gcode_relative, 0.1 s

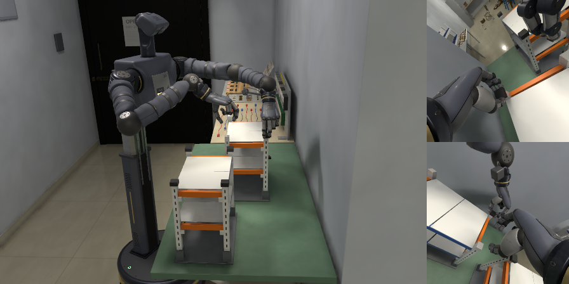R 542 -98 398, 19 11 -98, 87 44 22, 40, tips 15 19 125, 24 74 125, 6 74 125, -10 40 66, -21 39 60. L 688 -19 326, 0 0 -100, -48 88 -1, 20, tips 16 -29 124, 25 -65 125, 4 -65 124, -10 -43 57, -21 -41 52. Base. Camera 1325 -1472 903, -49 79 -36, 86 52 -4

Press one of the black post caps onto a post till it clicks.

T1 G91 G1 X0.0 Y0.0 Z0.0 A0.0 B0.0 C0.0 S40.5
T2 G91 G1 X0.0 Y0.0 Z-1.1 A0.0 B0.0 C0.0 S5.3
T2 M100 (thumb) -0.1 -1.4 -0.1
T2 M100 (index) -0.4 1.1 0.0
T2 M100 (middle) -0.3 1.4 -1.2
T2 M100 (little) 0.0 0.1 -0.9
